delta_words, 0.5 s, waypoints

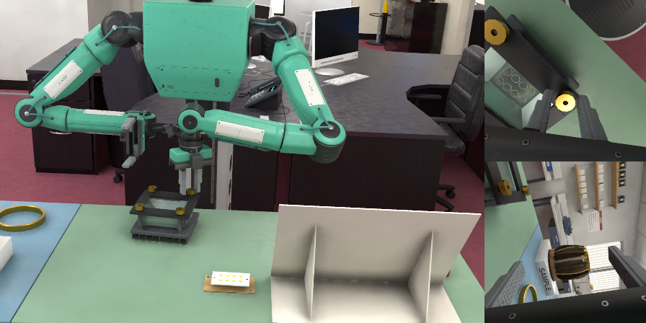R -320 625 1741, -13 0 -99, 0 -100 0, 110. L -118 699 1612, -1 100 0, 87 1 49, 33. Base. Camera 805, 1 35 93, 100 -4 0

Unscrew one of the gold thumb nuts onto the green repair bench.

R left 1 L right 0 cw 69 close 2 B500500500
